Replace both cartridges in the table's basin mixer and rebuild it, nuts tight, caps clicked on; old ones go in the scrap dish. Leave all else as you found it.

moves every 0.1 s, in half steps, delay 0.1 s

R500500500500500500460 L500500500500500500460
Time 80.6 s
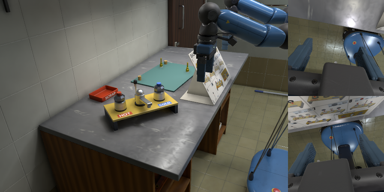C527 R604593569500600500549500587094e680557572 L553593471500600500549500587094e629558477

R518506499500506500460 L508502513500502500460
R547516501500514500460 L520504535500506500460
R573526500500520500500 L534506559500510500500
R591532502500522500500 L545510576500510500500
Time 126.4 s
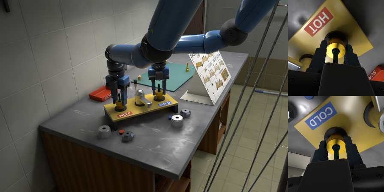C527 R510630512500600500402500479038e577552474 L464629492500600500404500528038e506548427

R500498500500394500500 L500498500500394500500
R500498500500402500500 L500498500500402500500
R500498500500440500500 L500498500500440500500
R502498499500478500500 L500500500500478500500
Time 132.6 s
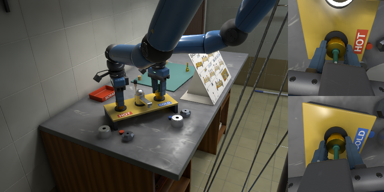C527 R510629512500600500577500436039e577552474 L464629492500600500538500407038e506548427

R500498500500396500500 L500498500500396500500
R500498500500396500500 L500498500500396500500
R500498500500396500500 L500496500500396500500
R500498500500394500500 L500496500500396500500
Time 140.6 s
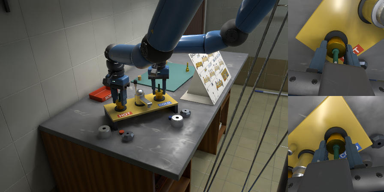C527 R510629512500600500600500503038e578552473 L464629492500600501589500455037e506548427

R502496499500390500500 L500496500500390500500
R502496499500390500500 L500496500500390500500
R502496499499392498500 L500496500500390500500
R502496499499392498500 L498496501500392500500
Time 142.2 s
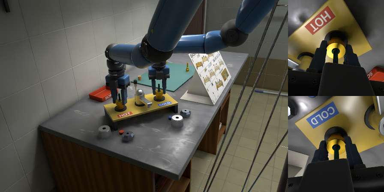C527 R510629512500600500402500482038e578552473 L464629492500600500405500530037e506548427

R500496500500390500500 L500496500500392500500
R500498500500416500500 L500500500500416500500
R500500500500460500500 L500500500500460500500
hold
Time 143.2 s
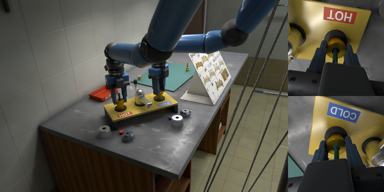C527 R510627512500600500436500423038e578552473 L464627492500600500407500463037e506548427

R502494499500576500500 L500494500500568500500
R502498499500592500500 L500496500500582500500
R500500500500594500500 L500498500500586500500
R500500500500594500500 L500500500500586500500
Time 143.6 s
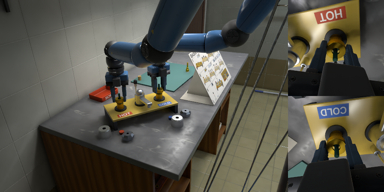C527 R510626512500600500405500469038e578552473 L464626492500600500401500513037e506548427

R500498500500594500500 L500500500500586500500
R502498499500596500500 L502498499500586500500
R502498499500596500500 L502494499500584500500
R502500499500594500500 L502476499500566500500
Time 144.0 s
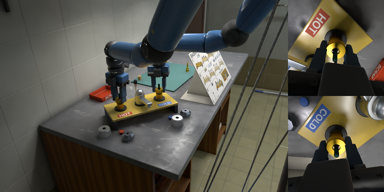C527 R510626512500600500405500531038e578552473 L464626492500600500423500564037e506548426

R500496500500590500500 L500456500500546500500
R499476498500570500500 L500440500500536500500
R499454498500548500500 L501436497500534500500
R502440499500538500500 L506450483500534500500
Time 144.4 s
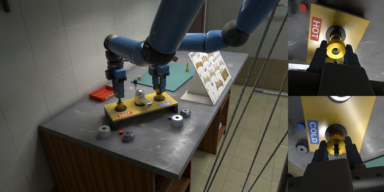C527 R510624512500600500442500582038e579553473 L464617492500600500455500589037e507550425

R503434498500536500500 L515470466499534498500
R512448488499534498500 L524496442499534498500
R524470477499534498500 L531516422500534500500
R541496460500534500500 L534532412500534500500
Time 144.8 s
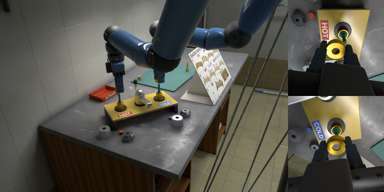C527 R511611511500600500467500594038e581554472 L467611485500600500480500598037e511554418

R555516447500534500500 L536542411500534500500
R562530440500534500500 L537548413500534500500
R564540439500534500500 L535550414500534500500
R564546439500534500500 L533554418498536501500
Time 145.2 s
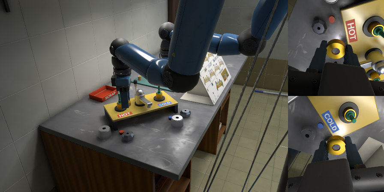C527 R522614500500600500493500600038e593560464 L475620466500600501506499600037e521562400

R561550441500534500500 L531560422498536501500
R557554443500534500500 L529564427500534500500
R556558446500536500500 L527568435500534500500
R551562452498536501500 L517568458500534500500
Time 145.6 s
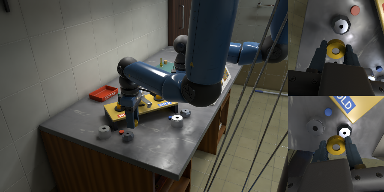C527 R535625487500600501519499598038e608564455 L482633448500600500533500595037e531564386

R544566460498534501500 L508564479500532500500
R527566475499534498500 L502556492500520500500
R510562489500532500500 L499546498
R503550498500520500500 L500526500
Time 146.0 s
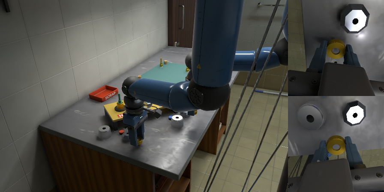C527 R544639479500600500545500589038e617564451 L484647442500600500552500585037e533564384

R502540499
R500528500
R500518500
R500510500
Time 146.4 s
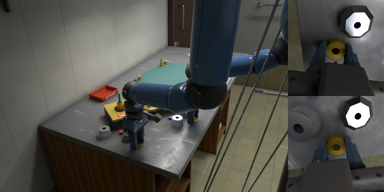C527 R545649478501600500553500585038e615564452 L484650442500600500553500585037e533564384

L500502500
hold
hold
R500500500500500500511 L500502500500500500511
hold
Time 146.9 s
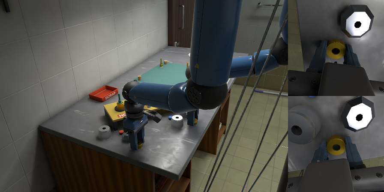C527 R545650478500600500553500585038e615564452 L484650442500600500553500585037e533564384

hold
hold
hold
hold
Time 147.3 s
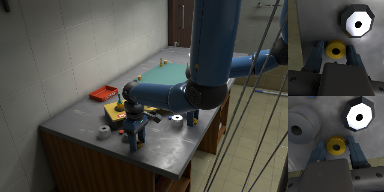C527 R545650478500600500553500585049e615564452 L484650442500600500553500585048e533564384

R500492500 L498484501
R500480500 L500460500
R500466500 L499444510500510500500
R500456500 L496436528500524500500
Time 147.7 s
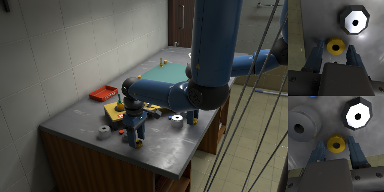C527 R545646479500600500552500585049e616564452 L484643443500600500555500584048e534564383

R494444506503500505500 L491434552500534500500
R481434518508502514500 L488438574500538500500
R464428533512502521500 L484440591500538500500
R451428547515502521500 L482446596500538500500
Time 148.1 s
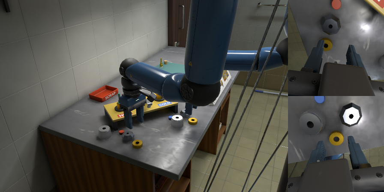C527 R540632482491599506553500585049e620564450 L481629458500600501575500566048e527564392

R441432558515502521500 L483452598500538500500
R434438562513502522500 L485460597499536498500
R431444564515500521500 L485472585500536500500
R430450567515500521500 L488488563500538500500
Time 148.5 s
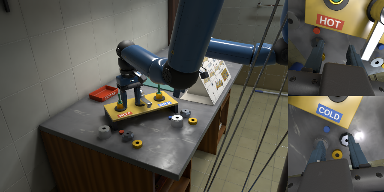C527 R528619494477596515554500584049e616564452 L478621477500600500589500545048e520560406

R430454567515502521500 L494498536500530500500
R432460566516502523500 L498500513
R440472556516502523500
R455488542513502522500
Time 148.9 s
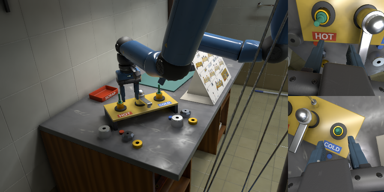C527 R513610508462589526555500584049e608564456 L477621483500600500596500529048e516557414

R473498525510500517500
R489500509506500510500 L500500500
hold
hold
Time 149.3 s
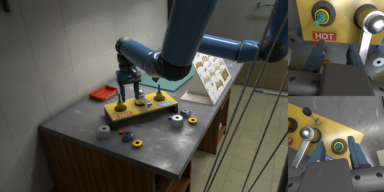C527 R508610513453582531555500583049e606564457 L477621483500600500596500529048e517557414

hold
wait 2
R499500498
hold
hold
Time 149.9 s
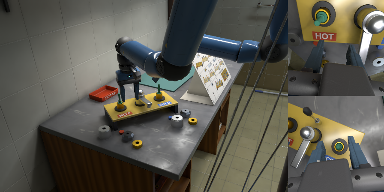C527 R508610513453582531555500583049e606564457 L477621483500600500596500530048e517557414

R500500500
hold
R500504500500500500478 L503504501500502500479
R500526500 L506528503
R502548499 L512554505500500500500
R503552501 L513564506
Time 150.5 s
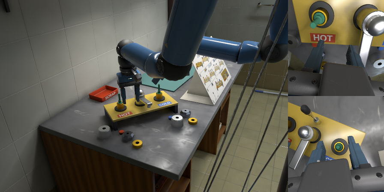C527 R508614513453582531555500583049e606563457 L478625484500600500596500529042e517557414

R503542501 L513560506
R500522500 L509544504
R500506500 L504530500
L499520498
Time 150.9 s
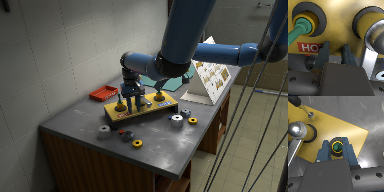C527 R508621513453582531555500583027e606563457 L480636485500600500596500529027e516556416

L499526498
R498502501499500498500
L499528498
hold
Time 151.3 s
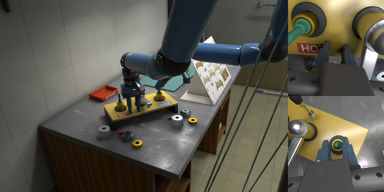C527 R509621512453582531555500583027e606563457 L480636485500600500596500529027e516555418

hold
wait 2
R494504506
R492504510
R492504510
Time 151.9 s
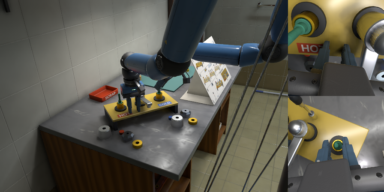C527 R509621512453582531555500583027e606563457 L480636485500600500596500529027e516556418

R493504509
hold
hold
R496502505500500500473
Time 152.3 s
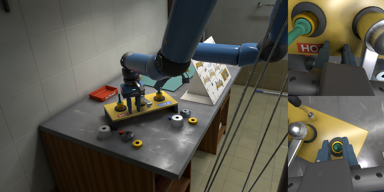C527 R508621513453582531555500583027e605563458 L480636485500600500596500529027e516556417

hold
hold
hold
hold
hold
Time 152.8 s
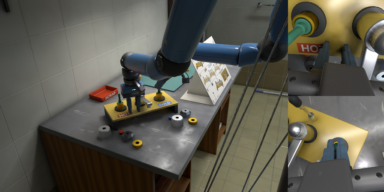C527 R508621513453582532555500583007e605563458 L480636485500600500596500529027e516556418

hold
R496498505
R498488504
R498476504
R496466505
R496460505
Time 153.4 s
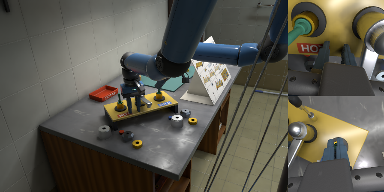C527 R508620513453583531555500583007e606563457 L480636485500600500596500529027e516556417

R496456505
R499444503
R499450503
R498486504
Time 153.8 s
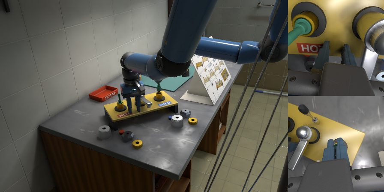C527 R509610513453582532555500583007e606563457 L480636485500600500596500529027e516555418

R492510507
hold
hold
L499524498
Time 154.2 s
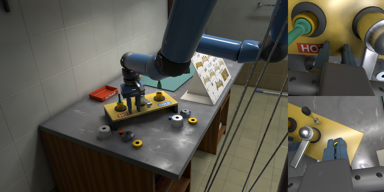C527 R508610513453582532555500583007e606563457 L480636485500600500596500529027e516556417

L499512498
L499496498
L499472498
R498498497500502500500 L500450500503500501500
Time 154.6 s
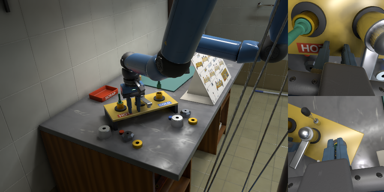C527 R508611514453583531555500583007e606564457 L480635485500600500596500529027e517557416

R492498475500506500500 L498438501514496504500
R484500449500510500500 L496432505524494509500
R476510431502512499500 L489430509529494511500
R473520426500512500500 L479434512531494510500
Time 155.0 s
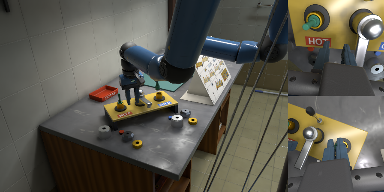C527 R506610509454583533559500581007e605563457 L479624486497600509595500531027e519559410

R479528448500512500500 L468446517529492511500
R488532472498512501500 L461456521529492511500
R496522489 L458468523529494511500
R501506497500502500500 L456482524529494513500
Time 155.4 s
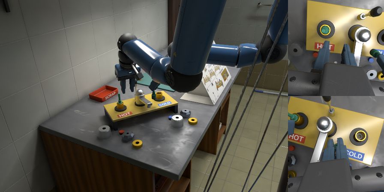C527 R501617497458583538567500574007e603563455 L472610489487593534593500537027e522562402

L459496522529492513500
L467506515528492512500
L481506507518496508500
hold
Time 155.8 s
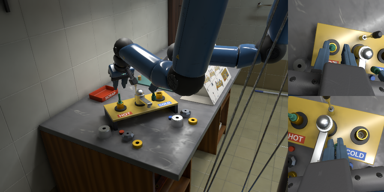C527 R501617497458583538567500574007e603563455 L464610493477583551591500541027e523563398

hold
hold
hold
hold
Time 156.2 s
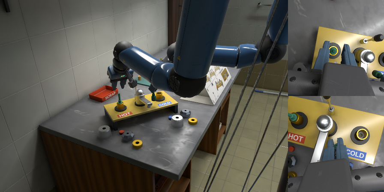C527 R501617497458583538567500574007e603563455 L464610494477582552591500542027e523563398

R501500497
R504498495
hold
hold
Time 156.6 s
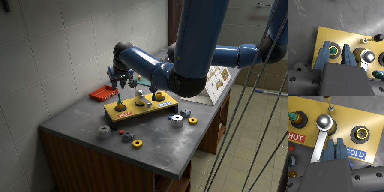C527 R502617496458583538567500574007e604563454 L464610494477582552591500542027e524563398

hold
R502518499 L500526500
R501536497 L500552500
R501538497 L500554500
